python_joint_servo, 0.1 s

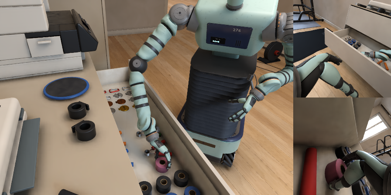R joints 66 42 -88 60 -137 -18 -170, 569 -140 29, 28 16 -95, 35 90 25, 65, tips 13 2 105, 18 79 106, 3 79 105. L joints -11 23 -19 143 37 -62 80, 331 92 258, -4 -80 -59, -90 -22 36, 81, tips 13 10 103, 18 -89 104, 3 -89 105. Torso joints 6. Camera 1216 64 829, -77 -35 -54, -42 91 1
right.servo_j([1.149, 0.737, -1.532, 1.054, -2.389, -0.319, -2.972])
right.gripper.move(0.065)
right.move_thumb(0.013, 0.002, 0.105)
right.move_index(0.018, 0.079, 0.106)
right.move_middle(0.003, 0.079, 0.105)
left.servo_j([-0.189, 0.401, -0.337, 2.504, 0.651, -1.075, 1.390])
left.gripper.move(0.081)
left.move_thumb(0.013, 0.010, 0.103)
left.move_index(0.018, -0.089, 0.104)
left.move_middle(0.003, -0.089, 0.105)
torso.move(0.006)

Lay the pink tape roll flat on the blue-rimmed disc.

right.servo_j([1.148, 0.743, -1.527, 1.066, -2.390, -0.310, -2.978])
right.gripper.move(0.047)
right.move_thumb(0.014, 0.022, 0.105)
right.move_index(0.017, 0.067, 0.107)
right.move_middle(0.003, 0.072, 0.105)
left.servo_j([-0.188, 0.401, -0.337, 2.505, 0.651, -1.075, 1.390])
